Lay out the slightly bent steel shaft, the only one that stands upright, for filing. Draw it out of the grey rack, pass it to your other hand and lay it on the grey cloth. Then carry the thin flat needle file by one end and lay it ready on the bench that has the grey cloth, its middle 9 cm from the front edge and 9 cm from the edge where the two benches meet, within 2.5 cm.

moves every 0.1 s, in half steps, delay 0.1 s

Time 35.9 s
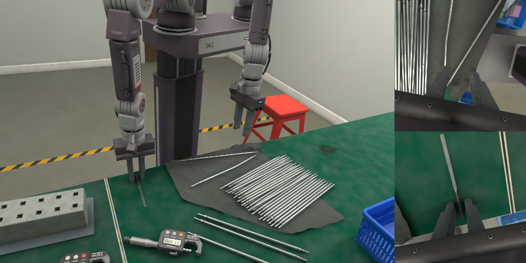C533 R462649408500600500407500463020e464518415 L546622445500600500446500584038e549499477

R500440504
R495424507500500500513
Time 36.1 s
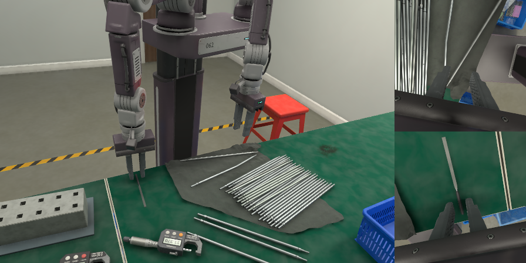C533 R462644408500600500407500463028e464514415 L546622445500600500446500584038e549499477

R492418513
R490422517500500500504
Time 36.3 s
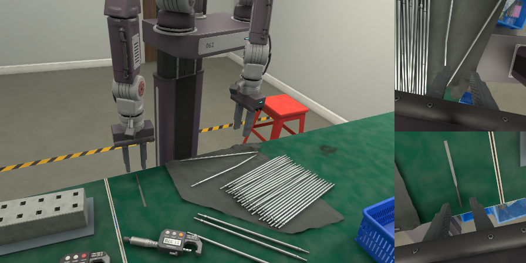C533 R461633409500600500407500463036e464502418 L546622445500600500446500584038e549499477

R490442515
R493462511
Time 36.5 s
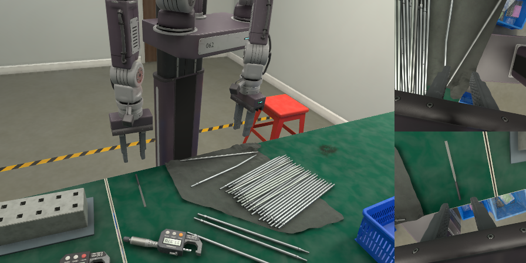C533 R460627411500600499407500463040e463496420 L546622445500600500446500584038e549499477

R497480508
hold
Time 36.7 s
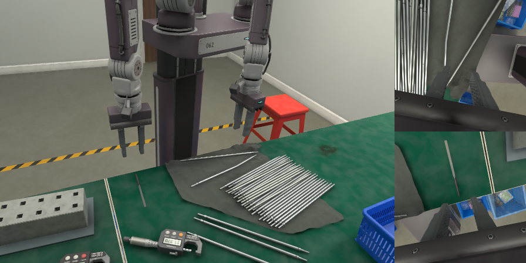C533 R459625411500600500407500463040e463493422 L546622445500600500446500584038e549499477

hold
hold
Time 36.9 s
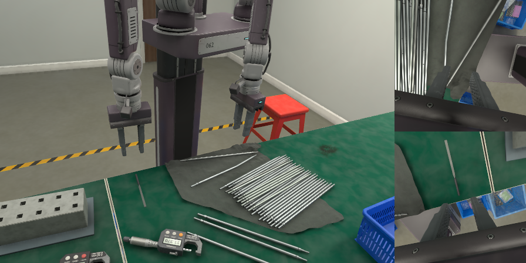C533 R459624411500600500407500463040e463493422 L546622445500600500446500584038e549499477

hold
hold
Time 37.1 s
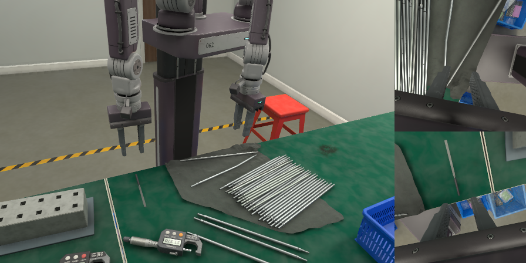C533 R459625411500600500407500463040e463493422 L546622445500600500446500584038e549499477

hold
hold
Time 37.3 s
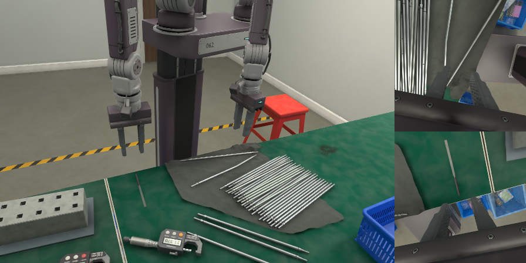C533 R459625411500600500407500463040e463493422 L546622445500600500446500584038e549499477

hold
hold
